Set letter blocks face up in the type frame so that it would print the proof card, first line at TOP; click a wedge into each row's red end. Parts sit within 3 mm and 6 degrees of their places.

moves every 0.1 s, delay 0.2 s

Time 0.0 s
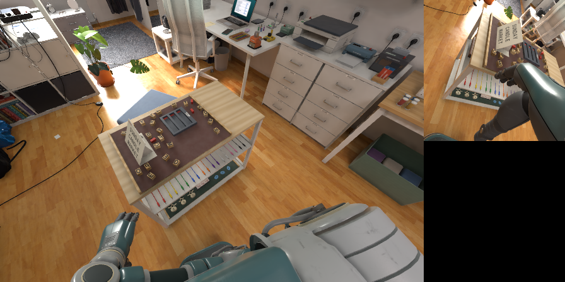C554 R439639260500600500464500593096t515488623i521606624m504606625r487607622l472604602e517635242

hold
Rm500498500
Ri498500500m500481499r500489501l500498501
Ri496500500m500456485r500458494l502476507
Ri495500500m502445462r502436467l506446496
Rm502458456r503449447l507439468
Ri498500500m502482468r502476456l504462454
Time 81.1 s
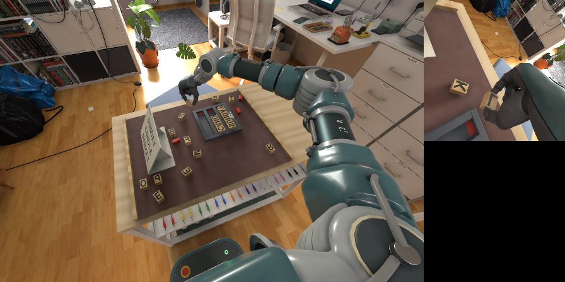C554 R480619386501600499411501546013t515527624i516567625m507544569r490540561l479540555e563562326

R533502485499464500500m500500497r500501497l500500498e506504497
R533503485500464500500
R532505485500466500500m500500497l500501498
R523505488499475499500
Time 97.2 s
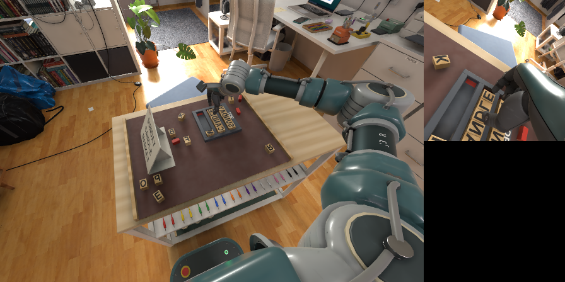C554 R503619378491600496472502596023t515520624i515573625m507544574r490540566l479539559e586563315

R502501520501541502500
R502502520501541502500
R502502520501541502500e463504515
R502502520501541502500
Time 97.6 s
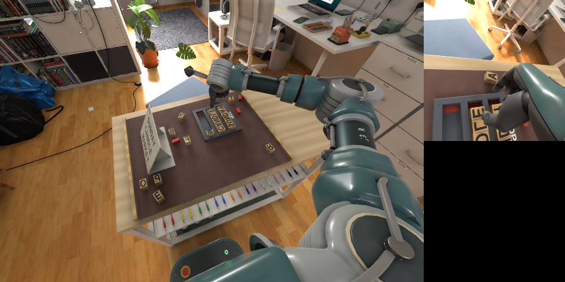C554 R504619387487599503529501596023t515520624i515573625m507544574r490540566l479539559e575564321

R502502519502541501500
R501503519502541501500
R501503520502541500500
R500503519502539500500
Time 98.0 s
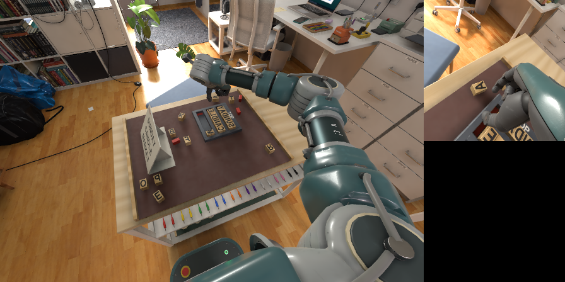C554 R505620396489599512577501564023t515520624i515573625m507544574r490540566l479539559e559567327

R500502514502530500500
R501501508502519500500
R502500503502509500500
R501499500501503500500
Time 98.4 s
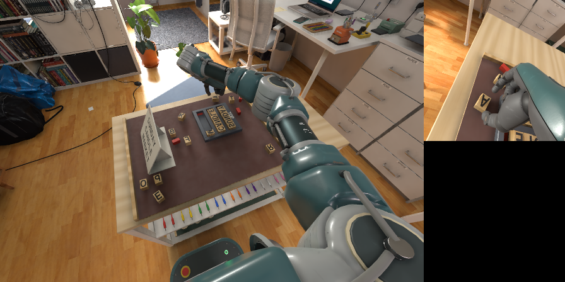C555 R506622404497598518599500516023t515520624i515573625m507544574r490540566l479539559e538568329

hold
hold
R499507500e494500500
R499515500501499499500
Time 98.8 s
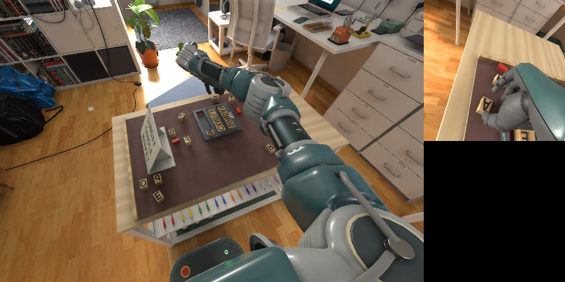C555 R507622405499598520600500508023t515520624i515573625m507544574r490540566l479539559e534568330

R499518499
R500514498t500502500i500497500
R500508499t500504500i500495500
R500503499i500495500
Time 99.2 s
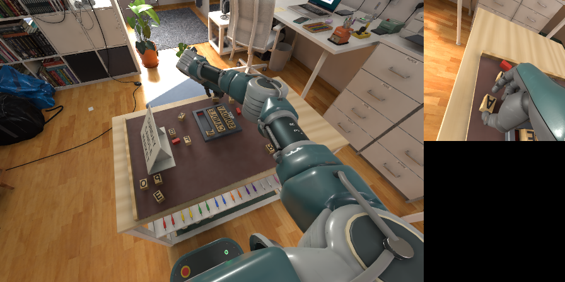C555 R506627406499598520600499509023t515520624i515573625m507544574r490540566l479539559e533570329

Rt500504500i500495500
Rt500503500i500495500
R500496498t500503500
R500491498t500502500
